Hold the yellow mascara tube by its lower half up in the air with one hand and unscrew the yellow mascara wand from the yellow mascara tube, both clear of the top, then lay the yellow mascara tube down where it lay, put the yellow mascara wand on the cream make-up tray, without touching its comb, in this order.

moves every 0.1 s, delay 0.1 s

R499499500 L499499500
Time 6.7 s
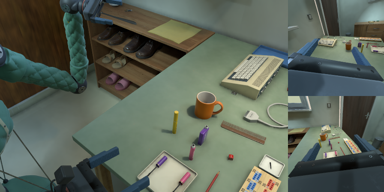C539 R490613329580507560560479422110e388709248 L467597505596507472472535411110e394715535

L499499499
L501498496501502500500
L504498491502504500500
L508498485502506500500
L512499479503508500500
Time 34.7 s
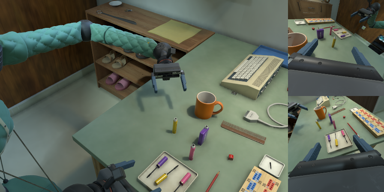C539 R497653346569543558564500423110e386677224 L523655444511527404401499488110e412646566

hold
R498499499
L499498500
hold
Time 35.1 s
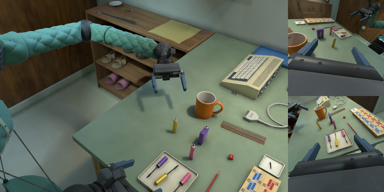C539 R497653346569543558564500423110e385677224 L523655444511527404401499488110e412646567

hold
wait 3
R499498501
hold
hold
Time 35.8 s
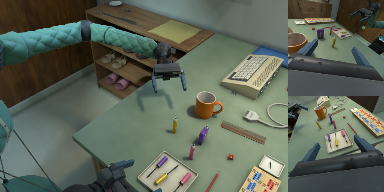C539 R497653346569543558564500423110e386677224 L523654444511527404401499488110e412646567

R499499500
hold
hold
hold
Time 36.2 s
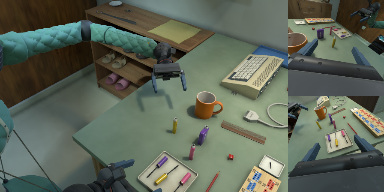C539 R497653346569543558564500423110e386678224 L523654444511527404401499488110e412646566

hold
hold
hold
hold
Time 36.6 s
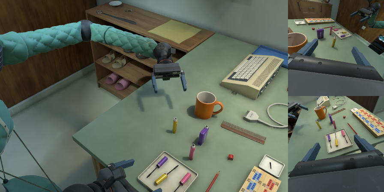C539 R497653346569543558564500423110e386678224 L523654444511527404401499488110e412646566

done
